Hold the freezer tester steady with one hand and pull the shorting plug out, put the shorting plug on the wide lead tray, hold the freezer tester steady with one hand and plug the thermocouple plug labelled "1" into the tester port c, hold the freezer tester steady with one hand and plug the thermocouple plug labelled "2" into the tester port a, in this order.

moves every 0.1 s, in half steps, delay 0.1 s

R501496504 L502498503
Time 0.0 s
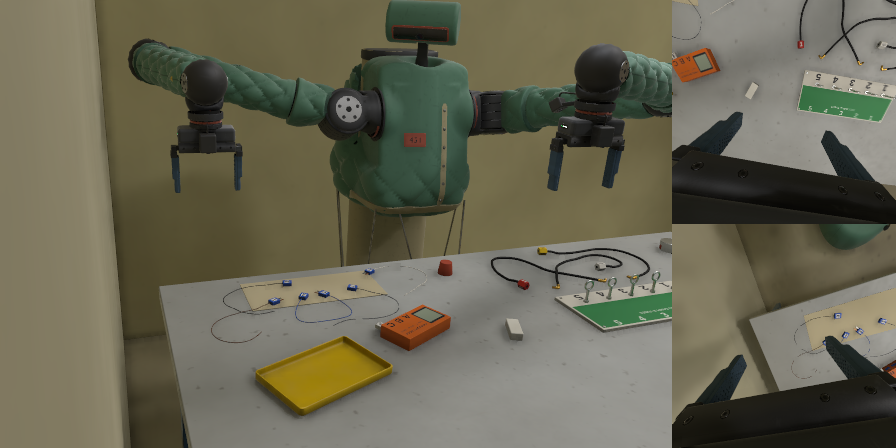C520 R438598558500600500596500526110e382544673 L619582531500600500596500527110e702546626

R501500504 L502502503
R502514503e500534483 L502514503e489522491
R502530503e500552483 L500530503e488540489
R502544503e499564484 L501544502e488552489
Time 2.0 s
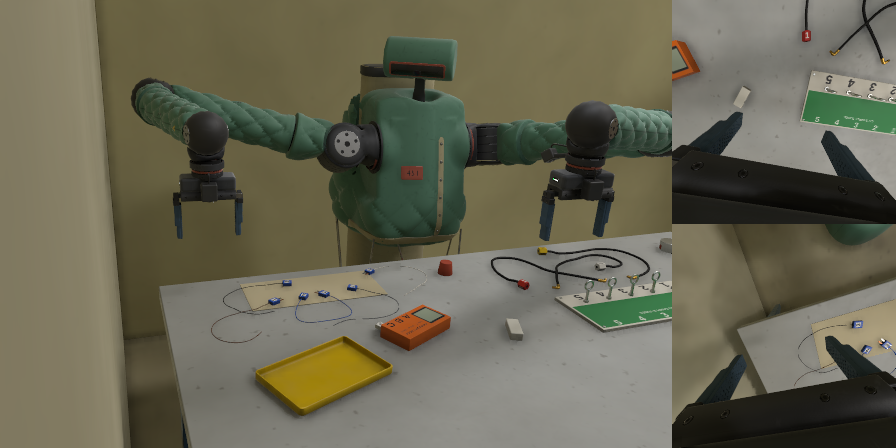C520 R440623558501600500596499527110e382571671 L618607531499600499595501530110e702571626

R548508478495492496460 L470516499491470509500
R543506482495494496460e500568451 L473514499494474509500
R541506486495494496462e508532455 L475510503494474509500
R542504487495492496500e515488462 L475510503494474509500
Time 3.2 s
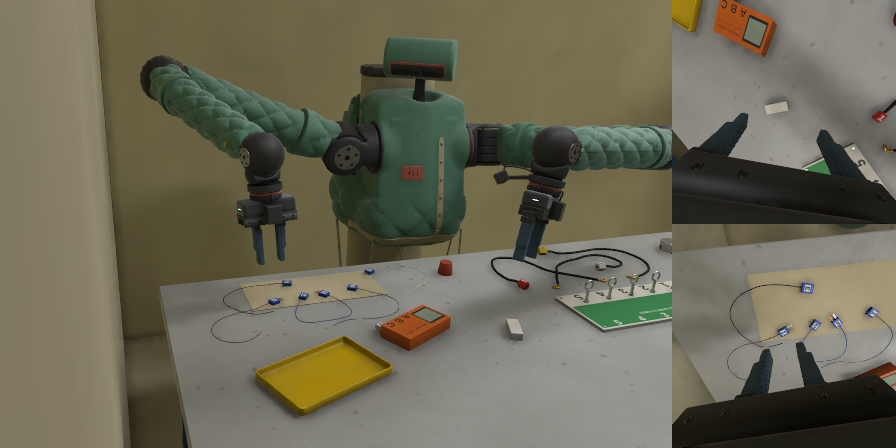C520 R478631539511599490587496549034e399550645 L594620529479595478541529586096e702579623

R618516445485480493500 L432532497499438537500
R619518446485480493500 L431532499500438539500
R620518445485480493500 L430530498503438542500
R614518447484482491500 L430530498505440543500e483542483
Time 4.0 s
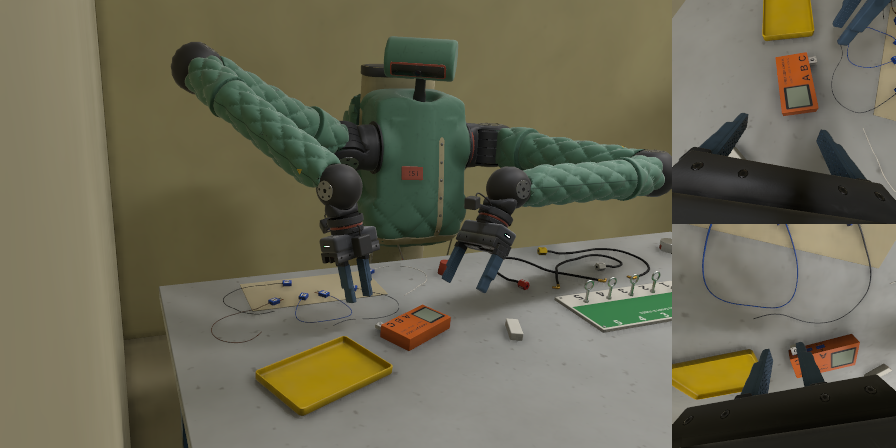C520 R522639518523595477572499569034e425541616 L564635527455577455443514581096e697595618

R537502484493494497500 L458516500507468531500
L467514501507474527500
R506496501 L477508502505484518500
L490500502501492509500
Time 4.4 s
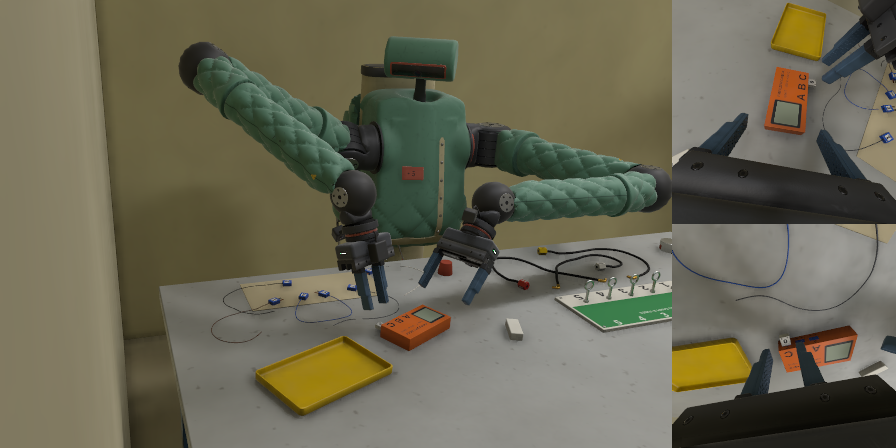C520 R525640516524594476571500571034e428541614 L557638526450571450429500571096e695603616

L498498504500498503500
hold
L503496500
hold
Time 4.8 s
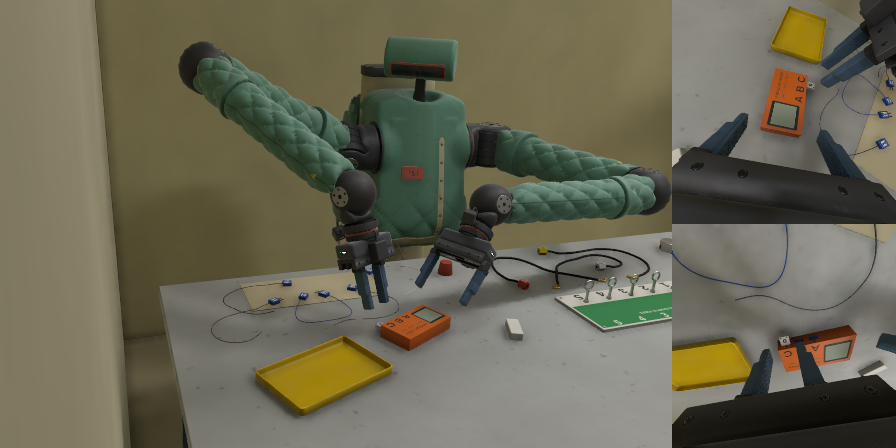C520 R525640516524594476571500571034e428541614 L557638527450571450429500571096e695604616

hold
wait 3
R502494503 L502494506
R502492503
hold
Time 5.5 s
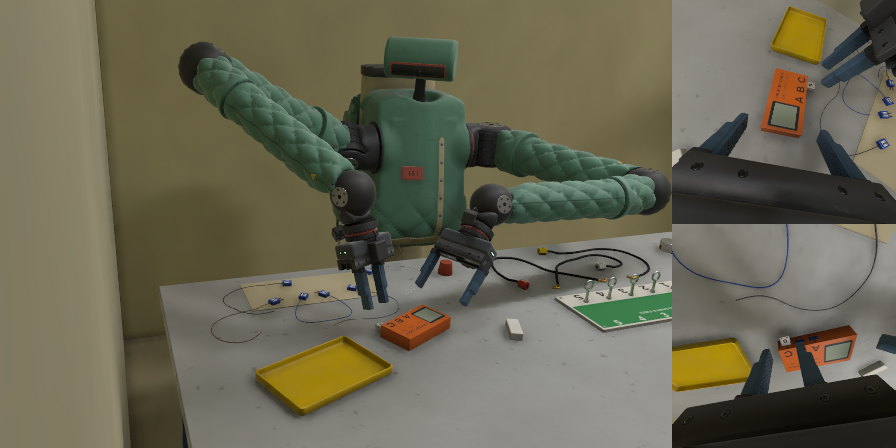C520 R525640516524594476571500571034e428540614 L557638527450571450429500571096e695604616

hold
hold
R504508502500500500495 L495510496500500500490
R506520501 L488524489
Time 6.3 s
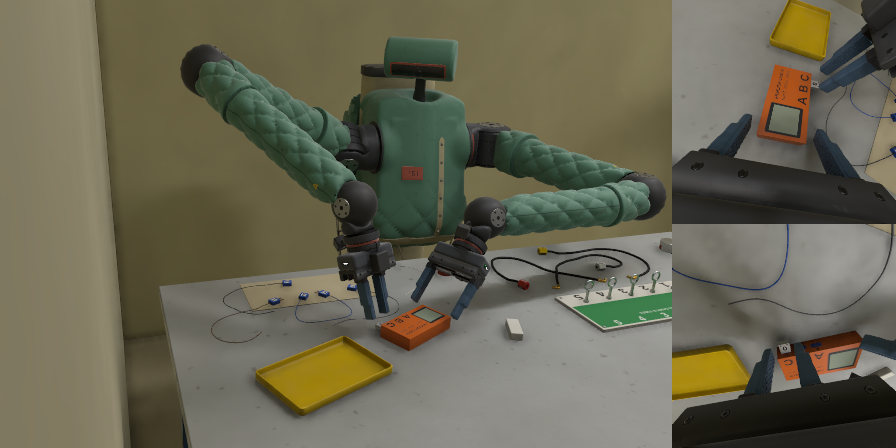C520 R527647515524594476571500571029e431543610 L553647522450571450429500571086e689609613

R504506502 L496510498
hold
hold
L500496503500500500460
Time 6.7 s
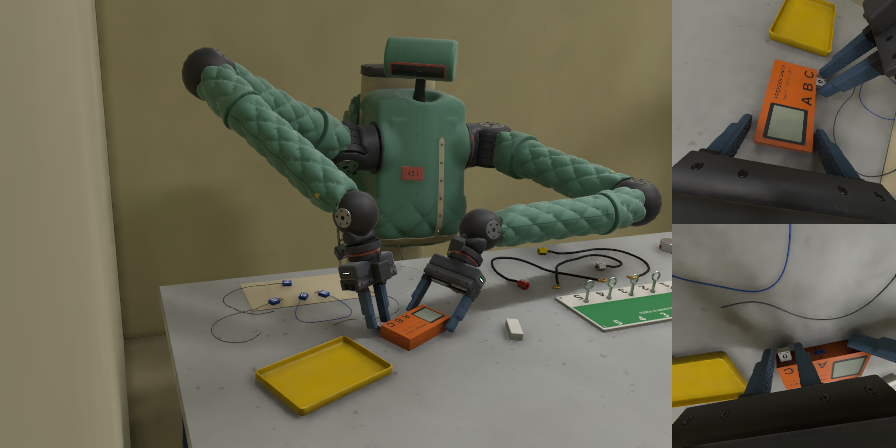C520 R527649515525594476570500571029e431543609 L552650521450571450429500571086e689610613

L500496503500500500460
L501496502500500500460
R502496503 L501496502500500500460
L501496502500500500490
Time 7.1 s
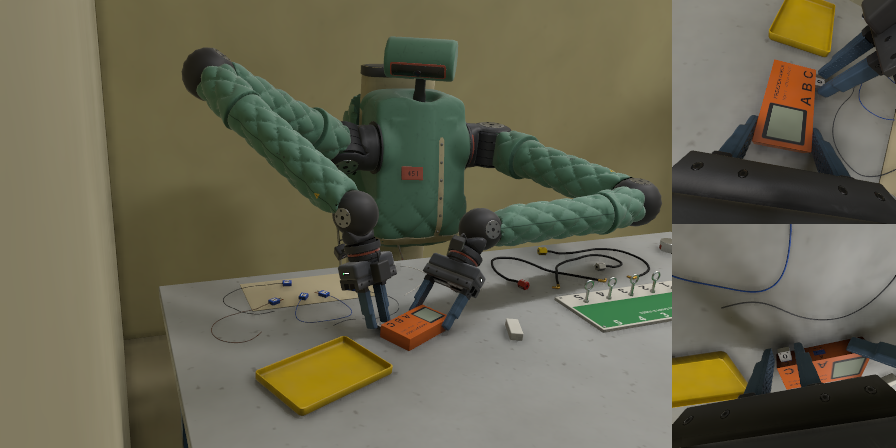C520 R527649515525594476570500571029e431543609 L552650521450571450429500571069e688610613

L502496503500500500490
R501496502500500500471 L502496503500500500490
hold
hold
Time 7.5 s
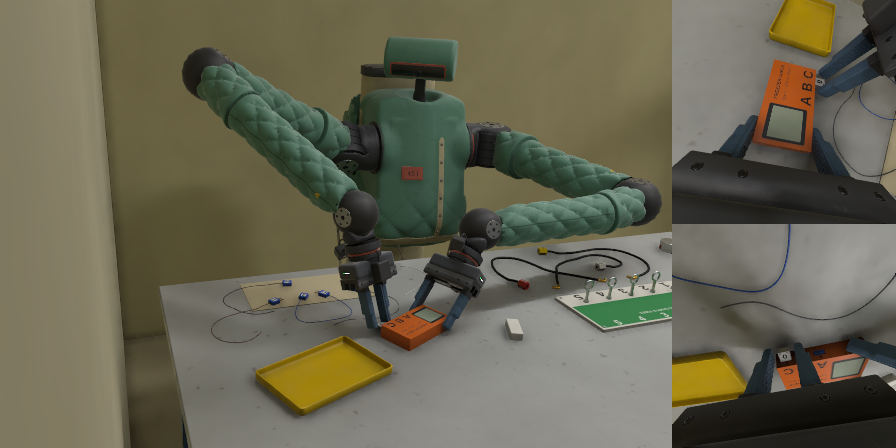C520 R527649515525594476570500571016e431543609 L552650521450571450429500571069e688610613

hold
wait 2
R499496506501500502500 L501496502500496500500
R497496507 L503496500500494500500
R495496511 L505496497499494498500
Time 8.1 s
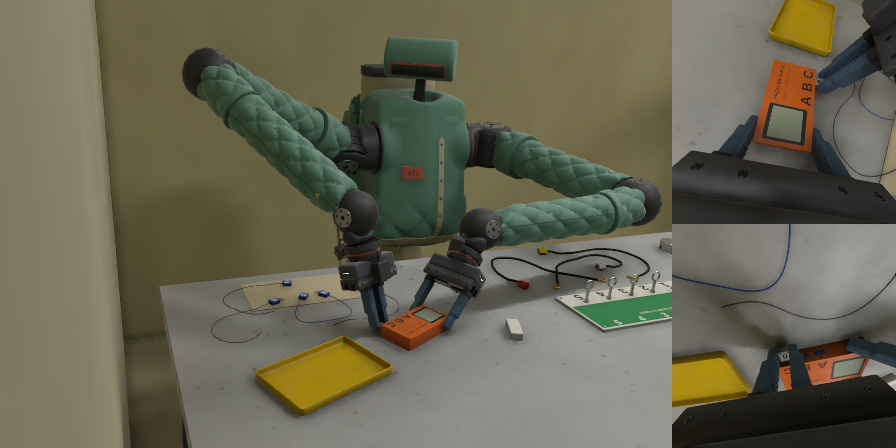C520 R527649515524594476570500571015e431543609 L552650522451571450429500570070e688610613

R492496513 L507496495497494500500
R490496514 L506496498498496501500
R490498517 L504496499500498500500
R485496518 L500496503500502500500
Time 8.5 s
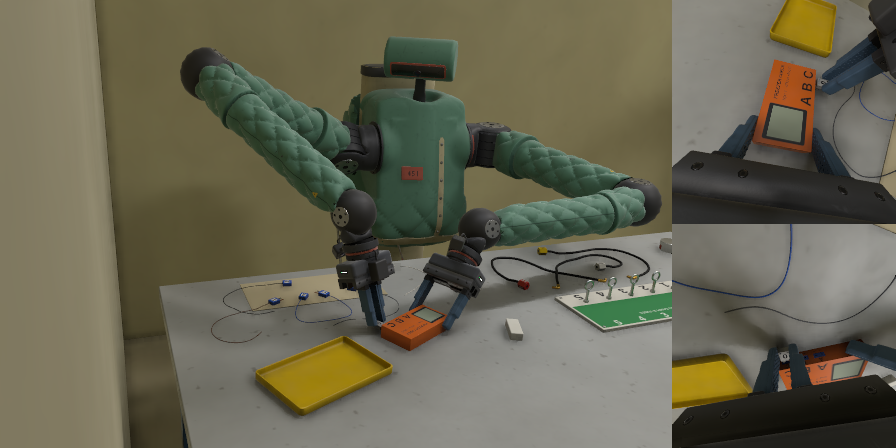C520 R525649517524594477570500571015e429543611 L552650521451571450428500570070e688610613

R482494520
R482478520
R480462514498494501500
R475456488501474504500
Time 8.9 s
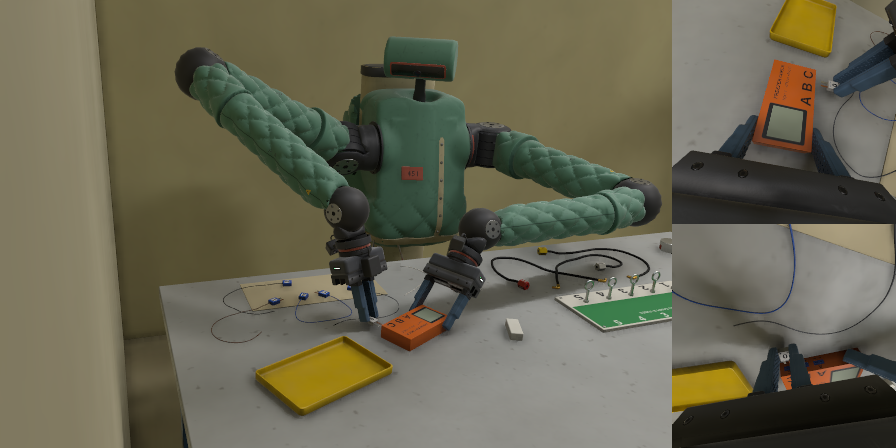C520 R521646520524594477569500572015e424544615 L552650521451571450429500570070e688610613

R468464461503450508500
R466478438504434509500
R468490430503430508500
R471494427502428503500
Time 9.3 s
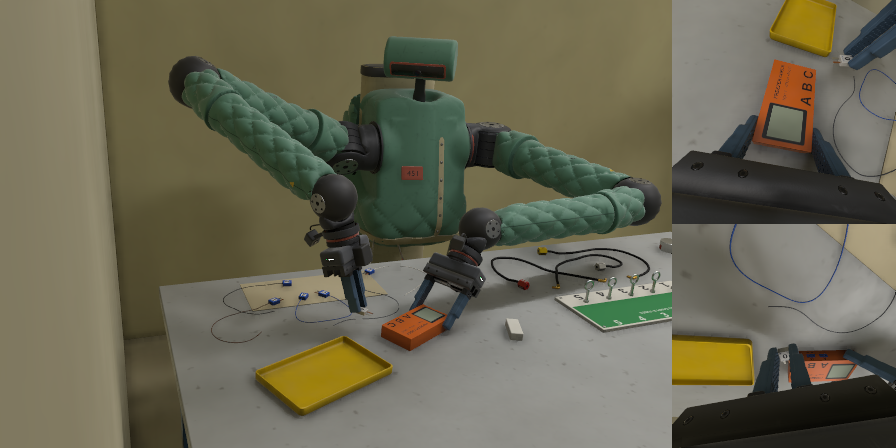C520 R515641511526596488539501592015e424553610 L552650521451571450429500570070e688610613

R470494426503426500500 L502496503
R470492426500426497500
R471492427499428496500
R475494437500436493500
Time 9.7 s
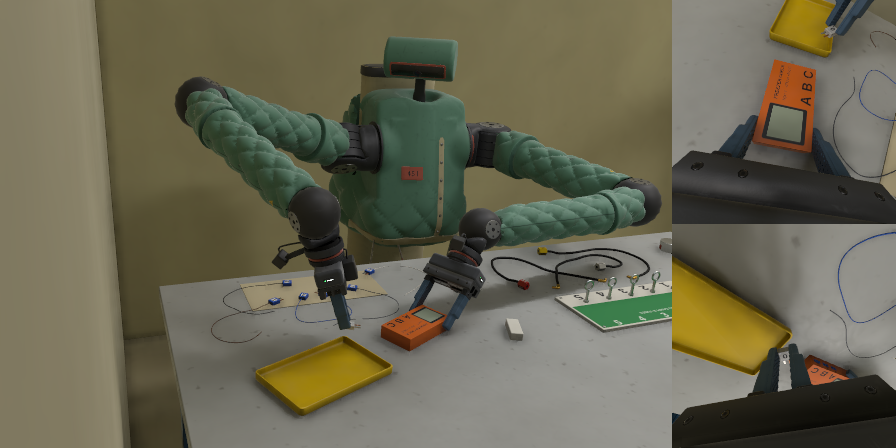C520 R508640493529595507481499598015e432562599 L552650521450571450429500570070e688610613

R478494447500444493500
R484494463498460494500 L500496503
R490494475499474496500
R496494488499486498500
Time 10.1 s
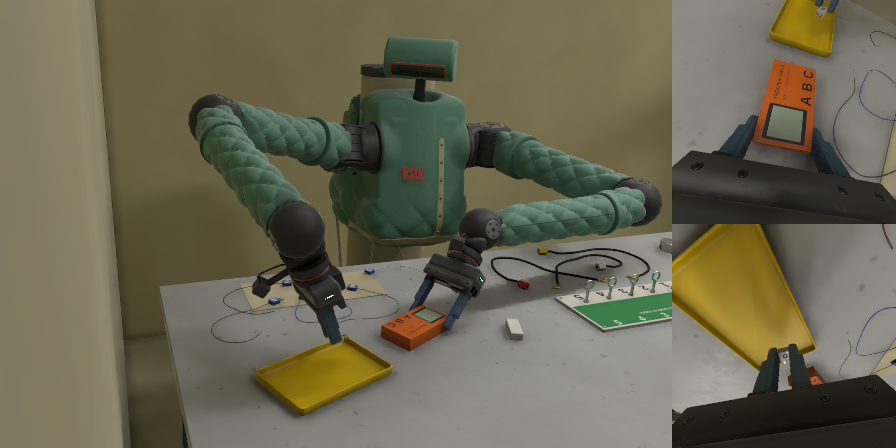C520 R504640484530594516453500588015e439567592 L552650521450571450429500570070e688610613

hold
hold
hold
hold
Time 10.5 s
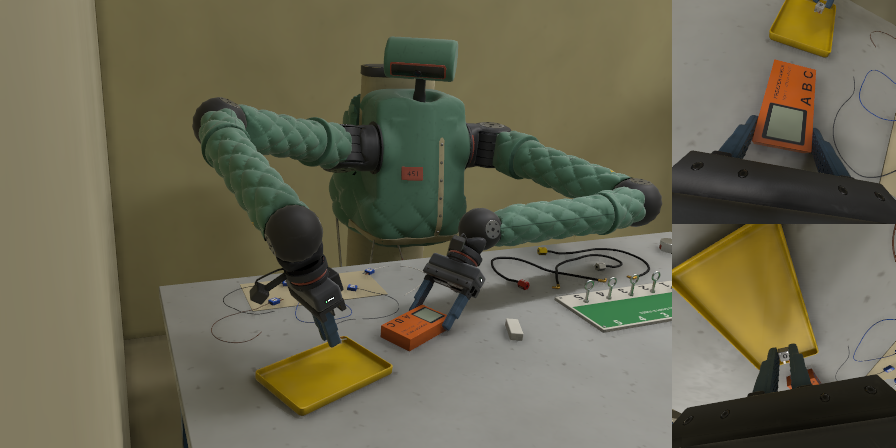C520 R504640483530594517450501586015e440567591 L552650521451571450429500570070e688610613

R500512503
R500528503
R500538503503500500500
R501538504e528518478 L502496503
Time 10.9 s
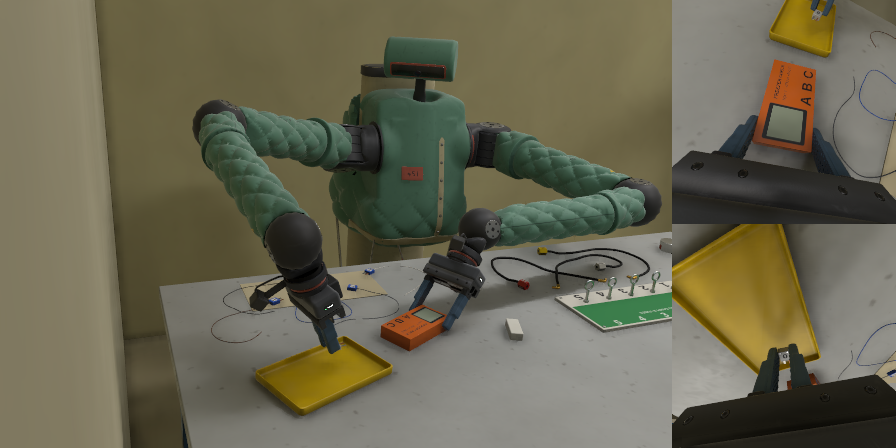C520 R504645483530594517450500586015e440570590 L552650521451571450429500570070e688610613

R501530504e526512482
R502514503e525510483
hold
R501498502500500500516
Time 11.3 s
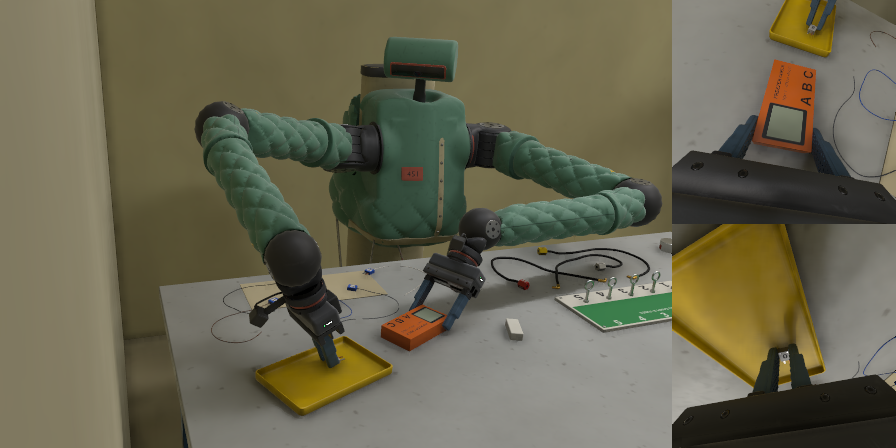C520 R504650483530594518450499586015e442569589 L552650521450571450429500570070e688610613

hold
hold
R501496504
hold
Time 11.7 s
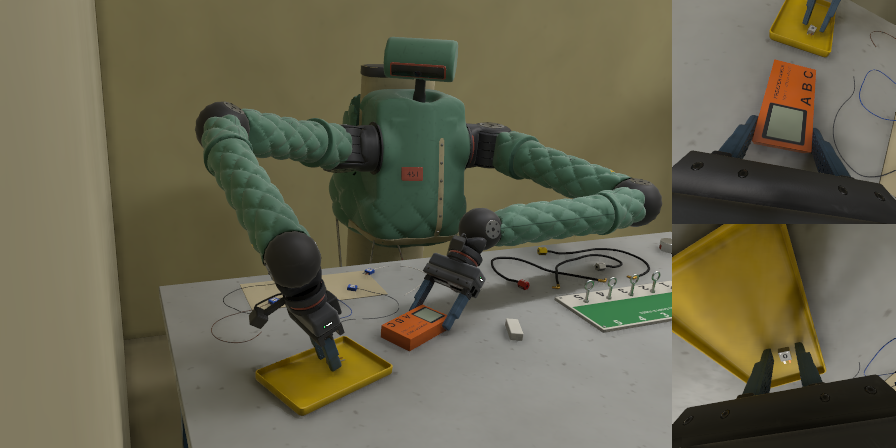C520 R504651483530594518450499586031e442569589 L552650521450571450429500570070e688610613

hold
hold
R501476502
R499456508500500500503
R486438532498496501500
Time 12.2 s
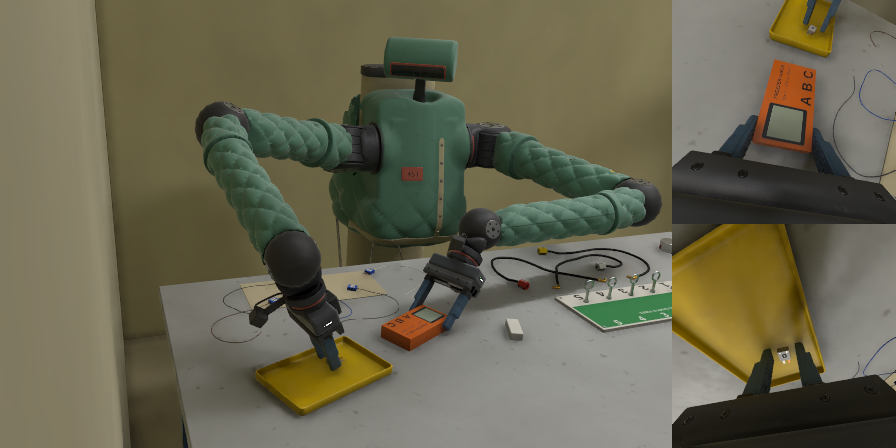C520 R503647483530594518450499586031e441568590 L552650521450571450429500570070e688610613

R468434562498492501500
R451456590500490500500 L500496503
R440486610500488500500
R436506618500486500500
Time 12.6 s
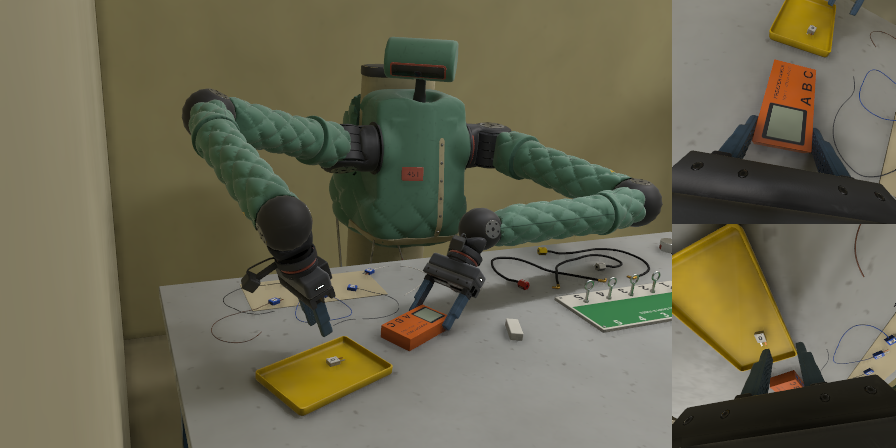C520 R494638500528594519444500583034e425564603 L552650521451571450429500570070e688610613

R436508621503484500500
R437506620503484500500
R438506617503486500500
R442504606502488499500 L502496503
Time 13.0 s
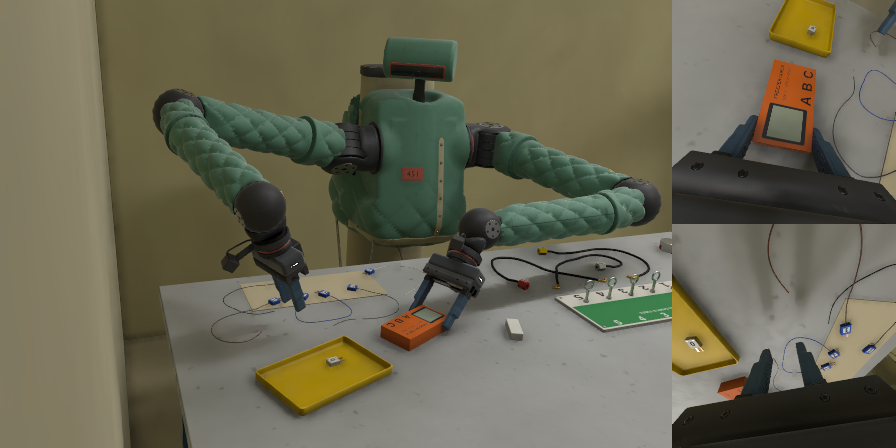C520 R481641524526594522435500576034e405570622 L552650521450571450429500570070e688610613

R452504592500490500500
R465502566501492502500
R478500545503494500500
R492498523503496500500
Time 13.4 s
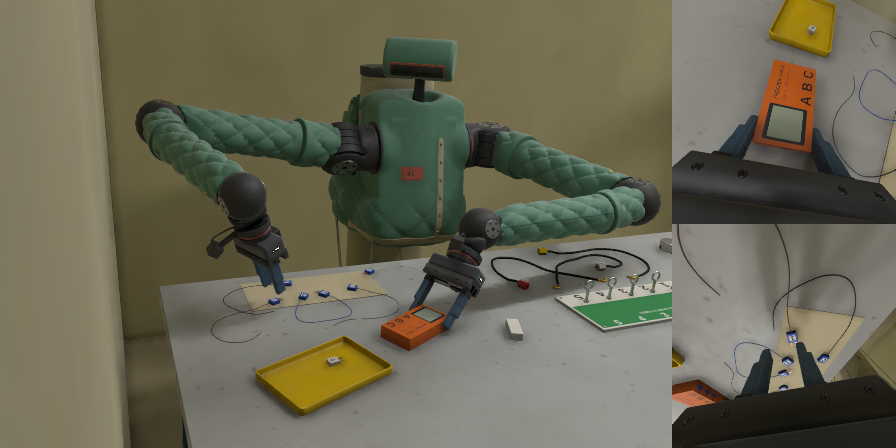C520 R473641538525594523431500572034e395578634 L552650521451571450429500570070e688610613

hold
hold
R500496503
hold
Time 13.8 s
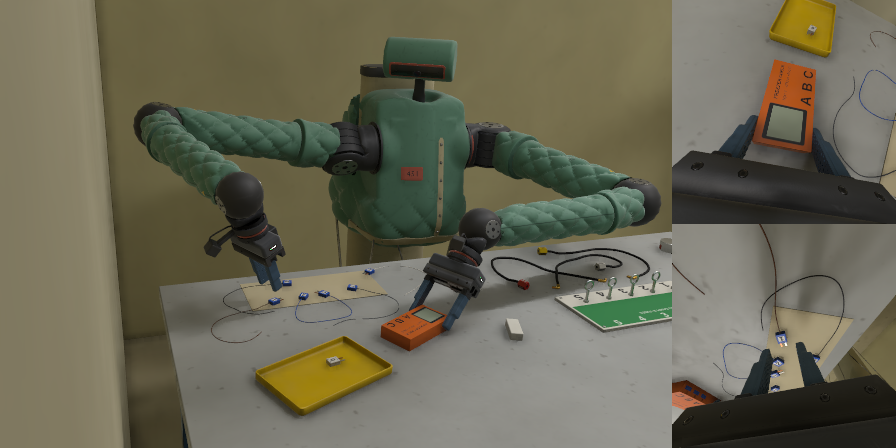C520 R473642539524594524431499572034e394579635 L552650521450571450429500570070e688610613

hold
hold
R502508503500500500494
R502520503
R504530502
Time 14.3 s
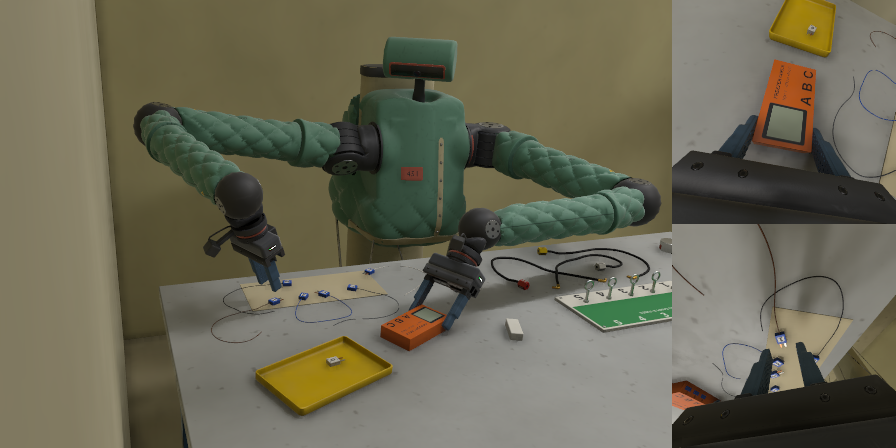C520 R473644539524594524431499572028e395579634 L552650521451571450429500570070e688610613

R503532500
R503528500497502500500
R501518502
R502508503
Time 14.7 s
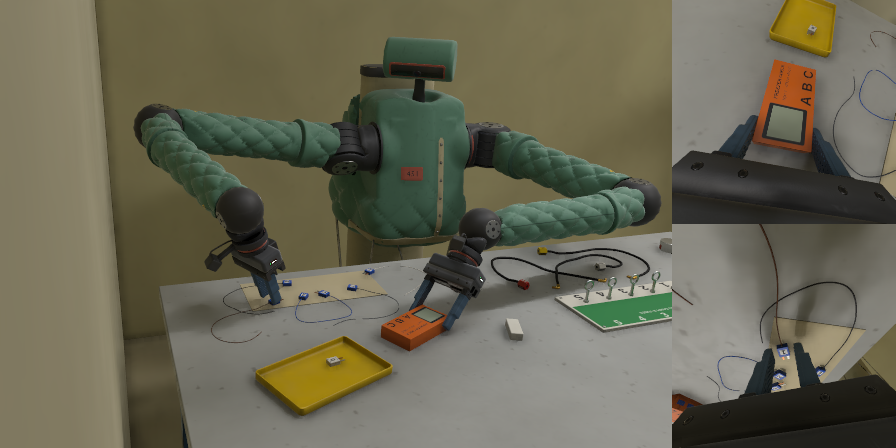C520 R473651539525594523431500573028e395580634 L552650521451571450429500570070e689610613

hold
hold
R502494503500500500472
hold
hold
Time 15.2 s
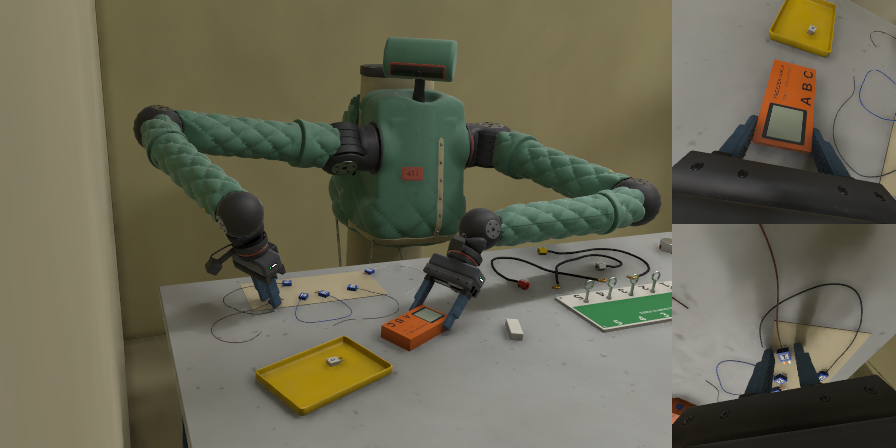C520 R473651539525594523431500573020e395580634 L552650521451571450429500570070e688610613

hold
hold
hold
R500482503 L501478502
R501464502 L500456503501500502500e492482496
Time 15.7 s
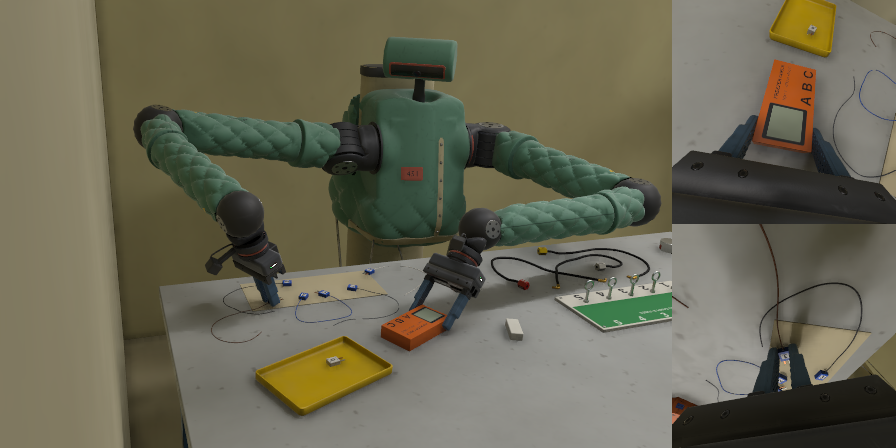C520 R473650539525594524431500573015e395580634 L552649521451571450429500570070e688610613

R501434502e507486493 L497422507511500502500e484460491
R504410502497500500500e507484495 L496400512527498503500e474450487
R508394504490500497500e501490504 L491400519545494505500
R516390506481502497500 L489414522558490506500
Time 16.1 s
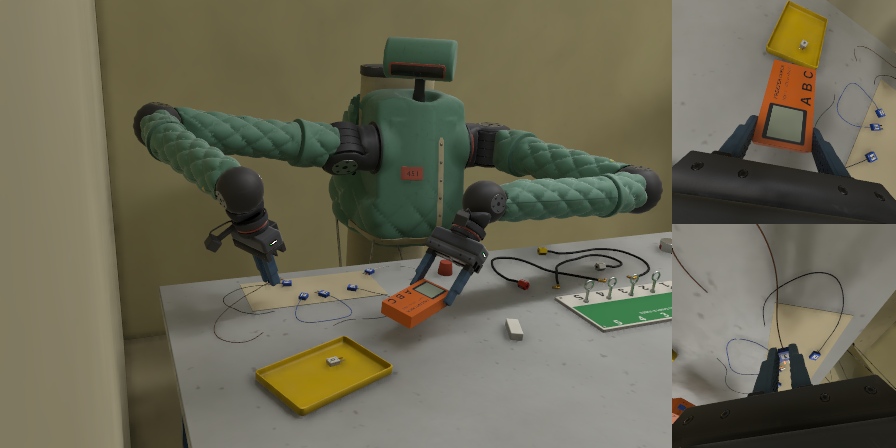C520 R474634539526594521431503573015e394578636 L551632523450578463428486568070e685599611

R526396506465506492500 L486424525567488505500
R536408506455506488500 L487432526567488502500
R542428507448506485500 L485440528566488500500
R545444508444508483500 L487446526567488497500
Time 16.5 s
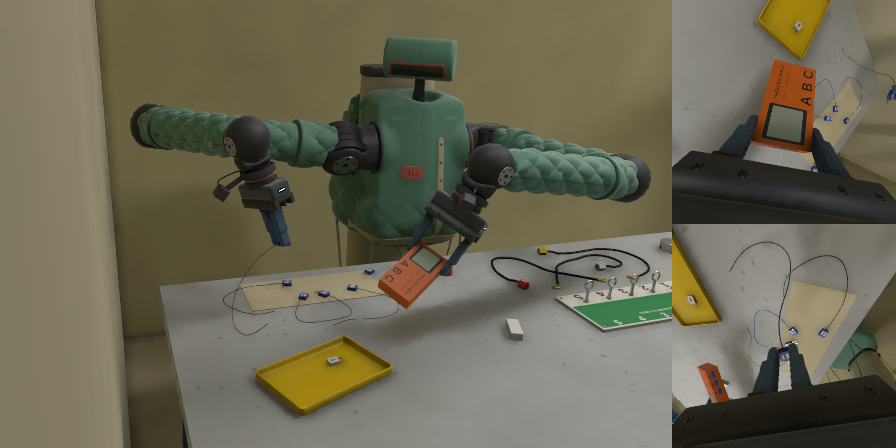C520 R480615539533594491435530570015e388583645 L548618528450587499423456546070e673593607

R546466510441510482500 L487460526567488495500
R546480510441508482500 L487468526569488493500
R545498508441508482500 L488480525566488490500
R545514508441508482500 L490486524567490487500
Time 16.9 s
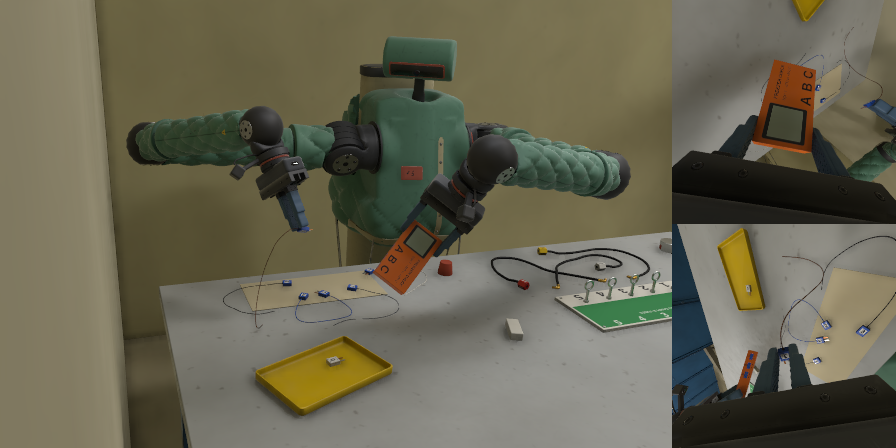C520 R491612541542574447447567551015e382599655 L545611534454579541417445511070e658592602

R545530512441508482500 L488494525568492486500
R544538513443508481500 L488500525566492486500
R550540509451506483500 L490504521559494483500
R558536506459504487500 L492504520555496484500
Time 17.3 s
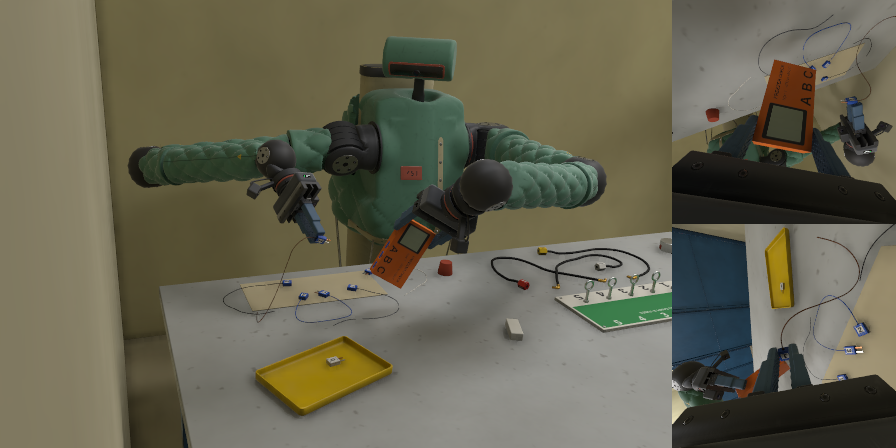C520 R500619542546544423458587525015e380615664 L542611538458558570411457483070e644597599

R563530500475502493500 L493502515542498487500
R565528496487502495500 L498504511528500491500
R553518495494500499500 L500498507514500495500
R535510498
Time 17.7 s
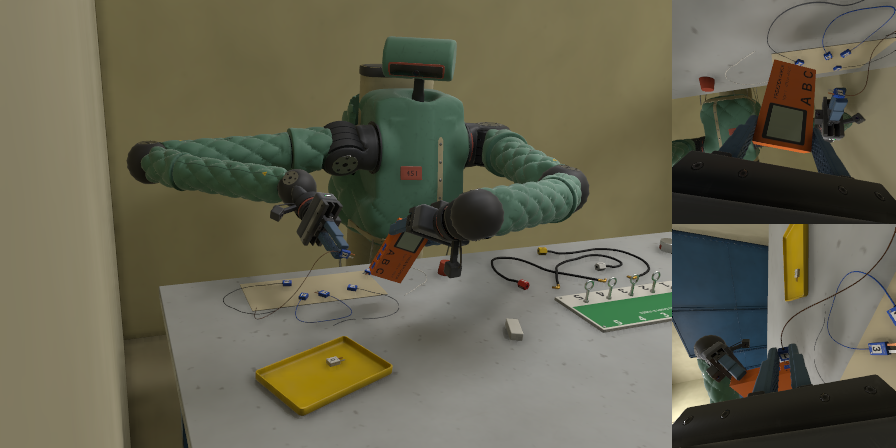C520 R512625541546535419461590517015e382605657 L541612539461547579409465476070e637600598

R516502499
L498496504
R500498503
hold
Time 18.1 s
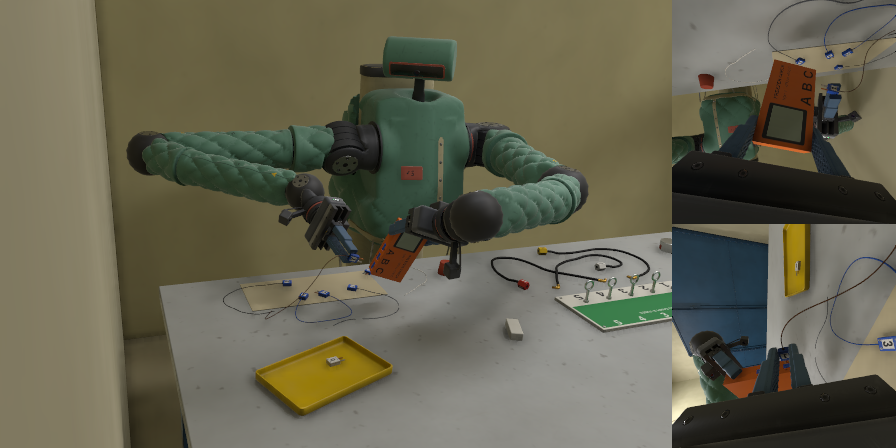C520 R513625541547535419461590517015e382601655 L541612539461547579409466476070e637601598

hold
hold
R508498501497502500500
R517500500e509476474
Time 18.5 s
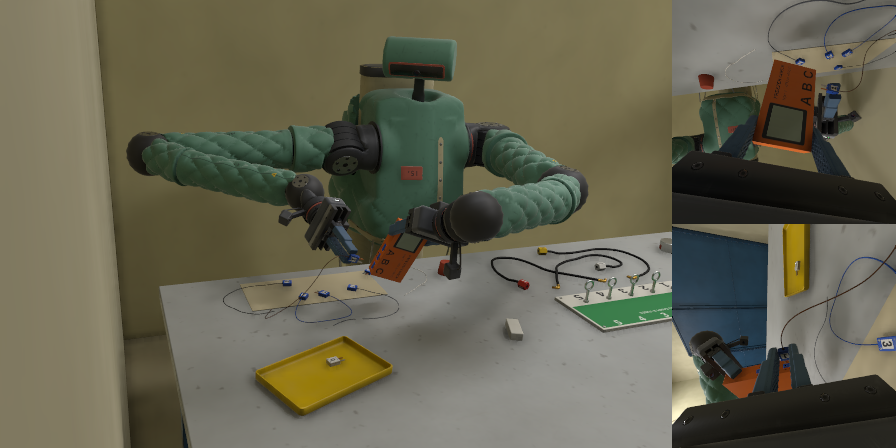C520 R513625540546535418461591516015e383601654 L541612539461547579409465476070e637601598

R520502501e514472471 L502496503
R519504499
R513500498
R510498500
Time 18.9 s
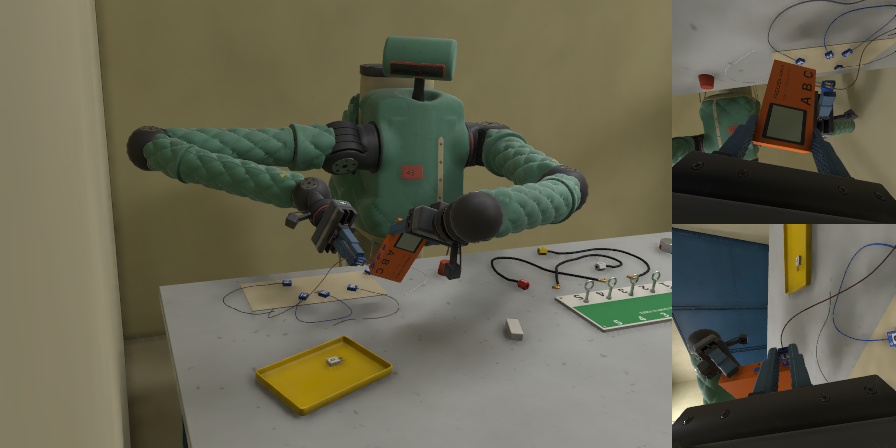C520 R517627540546534418461591516015e385596650 L541612539461547579409465476070e637600598

R507498500
R506498501 L501494504
R506498501
hold
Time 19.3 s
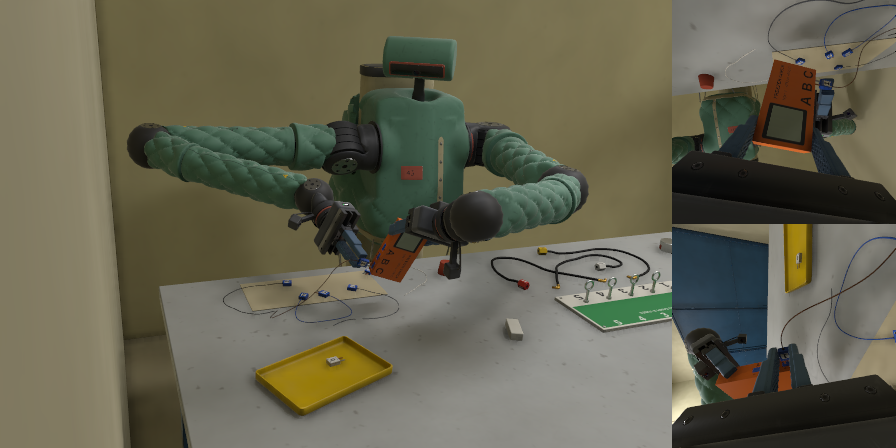C520 R518627539546534418461591516015e385594648 L541612539461547579409465476070e637600598

R504498502
R504498502
R504498502 L501496504501500502500
R505498504
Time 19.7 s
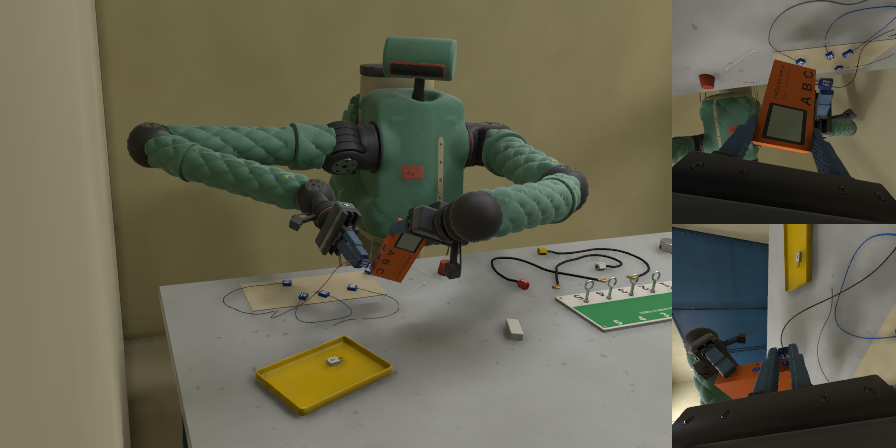C520 R519627539546534418461591516015e386594648 L541612539461547579409466476070e637600598

R508498504 L500494503501500504500
R508498504 L500494503
hold
R505498504 L498494504501498504500
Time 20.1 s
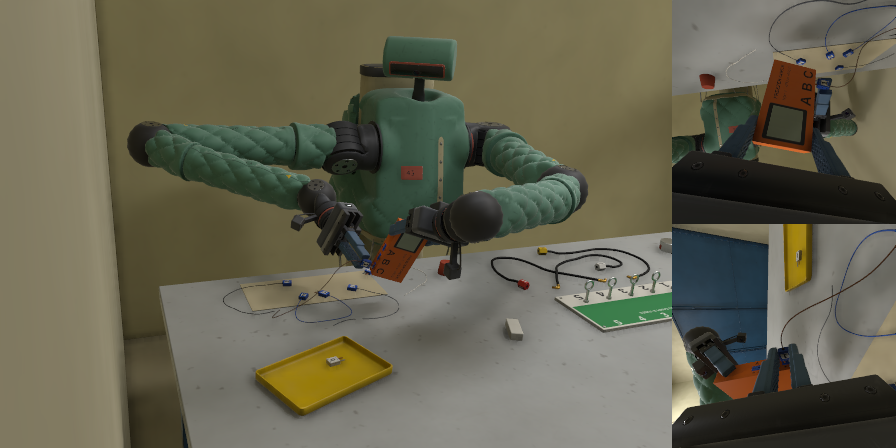C520 R519628540546534418461591516015e386593647 L541612539461547579409466476069e637600598

hold
hold
R507498503 L498494504500498507500
R510500503 L497494502500498510500
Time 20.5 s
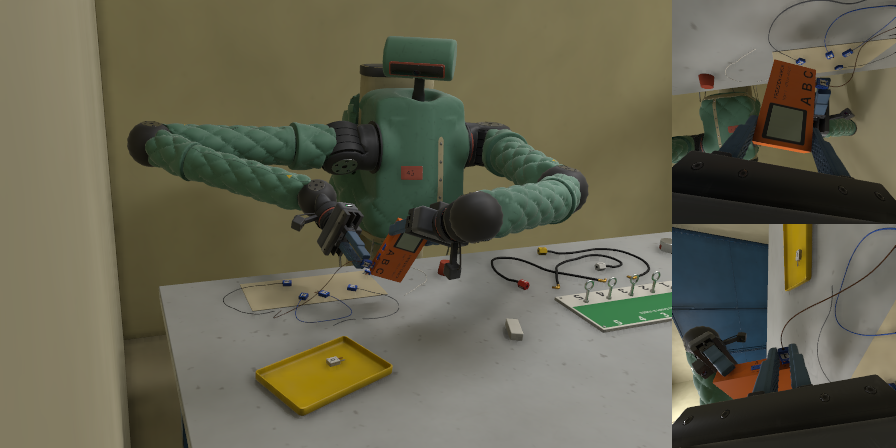C520 R520628540546534418461591516015e386593647 L541612539461547579409466475069e637601598

R512500504502498499500 L494492502499496513500
R513502505503496500500 L492490503499496513500
R513502505 L491490504499496513500
hold
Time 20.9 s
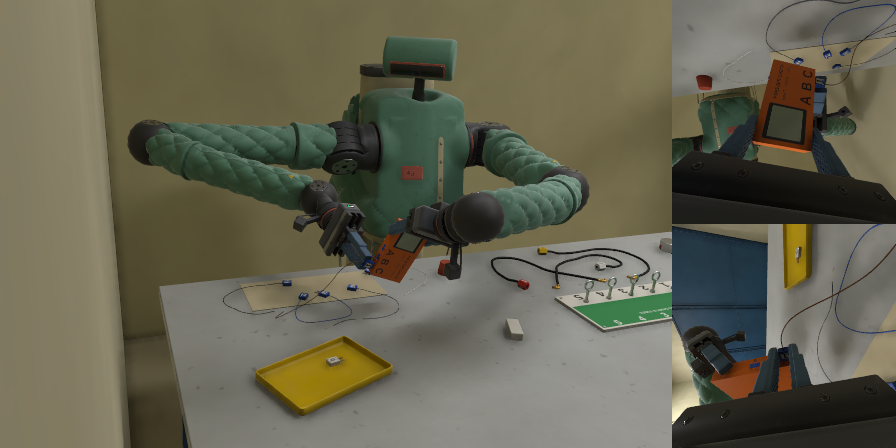C520 R521628540546534418461591516015e387592646 L541612539460546579410464475070e638601598

hold
hold
R505498504500498500500 L495494503502498506500
R503496505500500500500 L501494504501500502500
R502496503 L502496506502500499500
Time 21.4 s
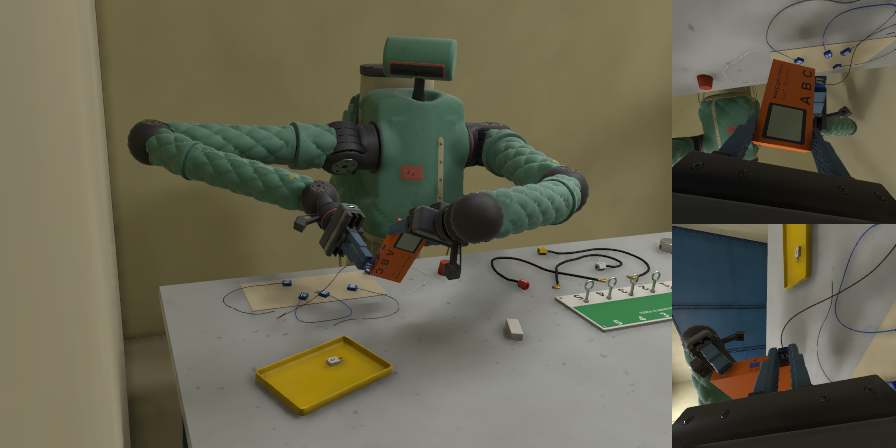C520 R521628540546534418461591516015e387592646 L541612539460546579410465476070e637601598

R501496502 L503496505500502497500e473490499
R498496501498502501500 L505496504500502497500e473490499
R498494501 L502496503e469498497
hold
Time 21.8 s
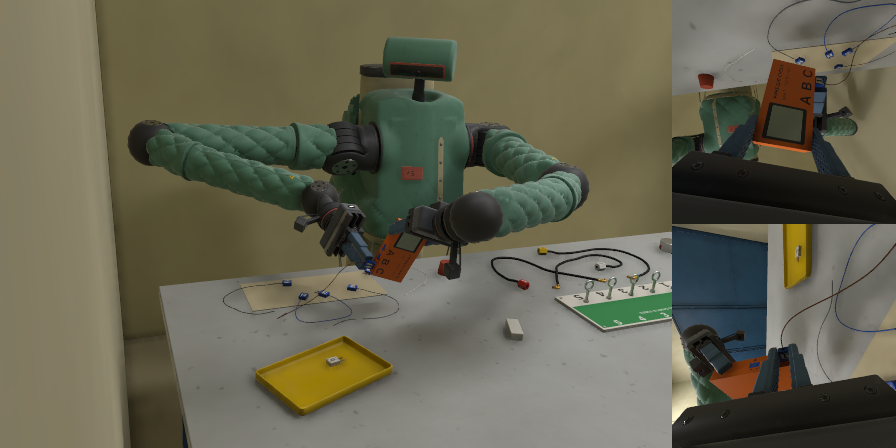C520 R521628540545534418461591516015e387592646 L541612539461547579409465476070e637599598

hold
R500496503500500500500
hold
hold
hold
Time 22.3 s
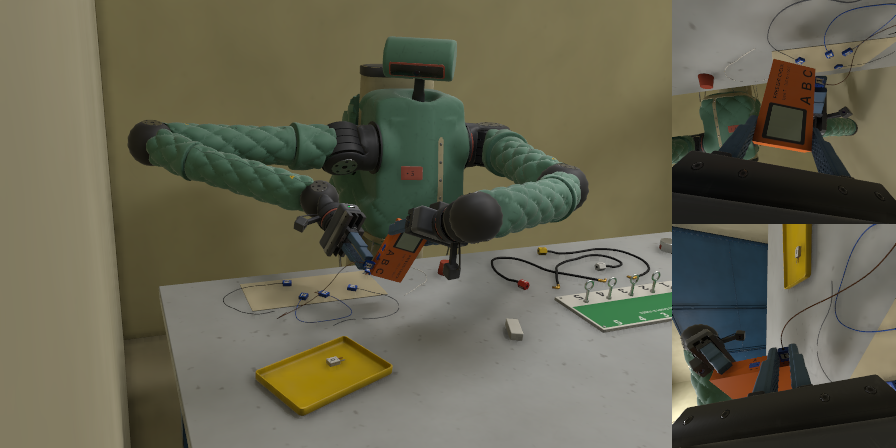C520 R521628540546534418461591516015e387592646 L541612539461546580409465476070e637599598

hold
R498494501500500500511
hold
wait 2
R497494510
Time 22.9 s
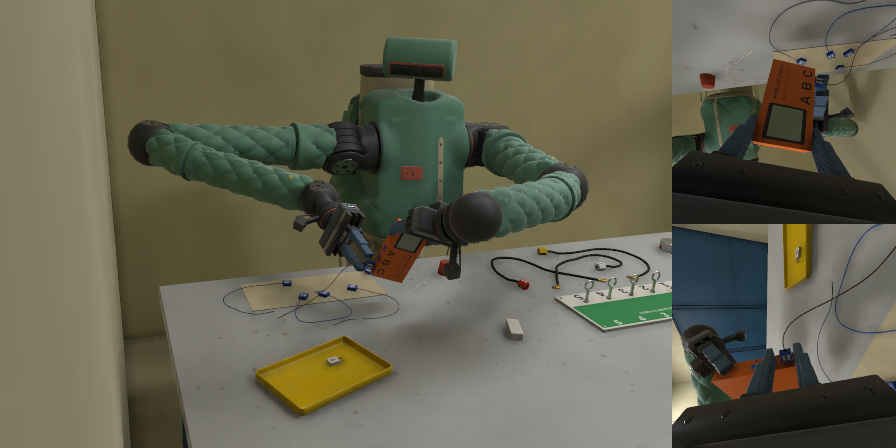C520 R521628540546534418461591516026e387592646 L541612539462547580409466476070e637599598

R487486524
R475480542505504497508
R468478559517512486500
R476484560530520477500 L502494503494500502500
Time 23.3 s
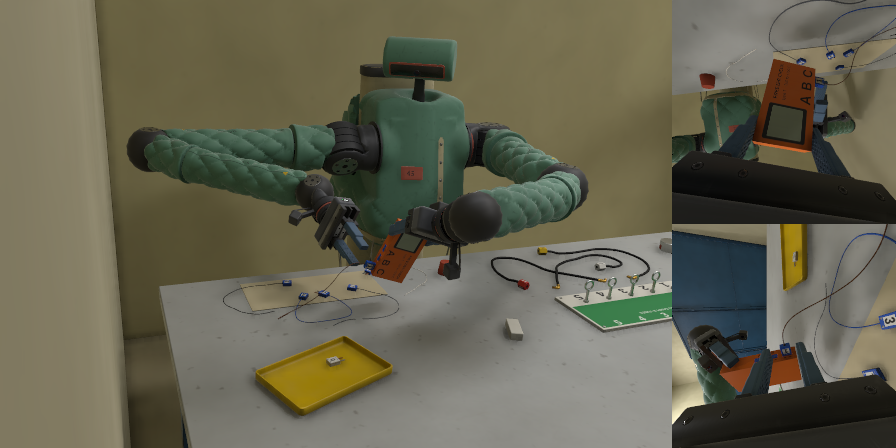C520 R516625547544537418466591522034e382602655 L541612539462547580409466476070e637599598

R497498548540528467500 L506494498483500507500
R512510535547534462500 L511494492466502511500
R517514527549538461500 L516494484448504517500
R517514527547542462500 L515492482436506520500
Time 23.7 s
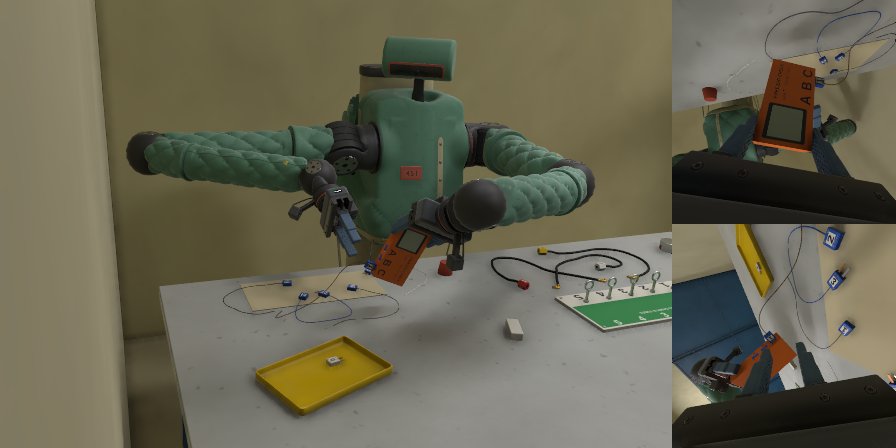C520 R517627556536554424504581558034e383598653 L543612537458564564412453490070e644595599

R513512530544546465500 L513492481431508519500
R513512530542548466500 L515500480429508518500
R513512530540548467500 L517506479430510515500
R515514529540552470500e530446452 L517516476429512513500
